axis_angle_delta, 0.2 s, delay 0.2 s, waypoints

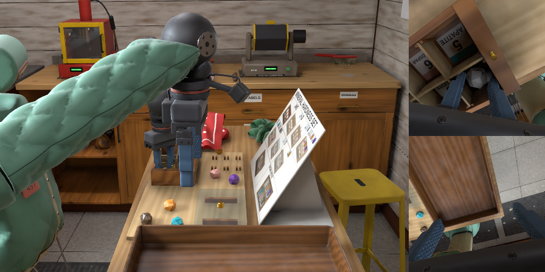R 632 -378 315, 0 0 -100, 0 -100 0, 110. L 468 208 54, 0 0 -100, -67 -74 0, 36. Camera 730 -1106 628, -10 94 -34, 100 10 -1

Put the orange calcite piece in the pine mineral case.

right position: -0.2 0.0 0.1; rotation: -0.31 -0.95 -0.05 0.1
left position: 0.6 -2.8 5.7; rotation: 0.39 -0.54 -0.75 0.3
